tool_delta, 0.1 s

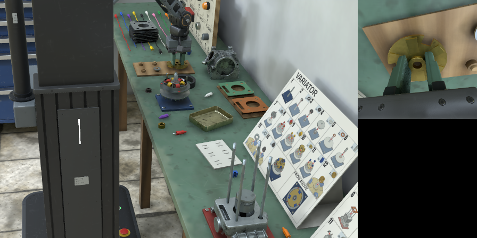R 44 912 2055, -1 100 -1, -97 -1 -22, 26. Base. Camera 946, 3 50 87, 100 -6 0

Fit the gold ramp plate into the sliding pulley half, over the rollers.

R500500495500500500474 B500500500
